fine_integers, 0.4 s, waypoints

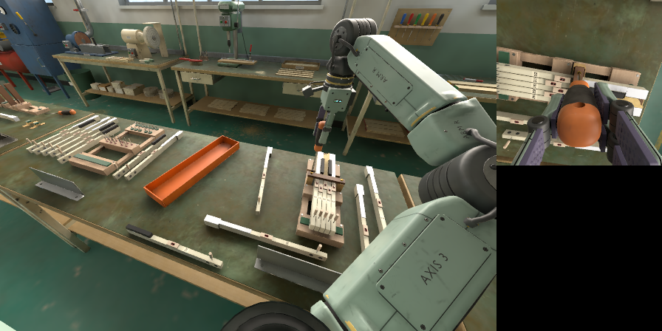R 774 -20 242, 0 0 -100, 98 18 0, 31. Base. Camera 235 29 539, 71 26 -66, 34 -94 0
77437,-1979,24221,20096,24123,-14,3069,0,0,0

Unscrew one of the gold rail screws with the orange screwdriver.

77185,-2274,24023,8113,30356,85,2122,1,-5,-1
